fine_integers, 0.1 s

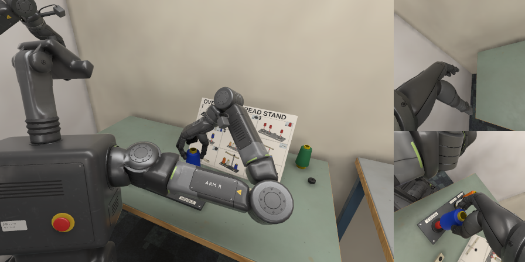R 209 -367 923, 0 1 -100, 16 99 1, 39, tips 15 18 124, 24 73 125, 6 73 125, -11 43 56, -22 42 51. L 517 134 1180, 0 0 -100, -100 0 0, 96, tips 15 12 123, 21 -106 124, 4 -106 125, -13 -107 122, -28 -104 102. Base. Camera -381 -319 1333, 88 -9 -47, -9 -100 1
20876,-36657,92285,2540,31308,148,3944,1469,1845,12434,2376,7272,12540,586,7305,12524,-1051,4292,5572,-2201,4165,5111,51665,13357,118004,22216,-22207,-43,9600,1508,1199,12309,2108,-10566,12423,399,-10620,12530,-1252,-10689,12155,-2814,-10439,10221,0,0,0

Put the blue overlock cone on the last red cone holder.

20893,-36712,91471,2544,31307,147,2496,1682,3924,11931,2222,6280,12345,643,6314,12232,-1080,4323,5523,-2133,4082,5147,51668,13365,118002,22205,-22196,-36,9600,1508,1199,12309,2108,-10566,12424,399,-10620,12530,-1252,-10689,12155,-2813,-10439,10221,-8,-1,0
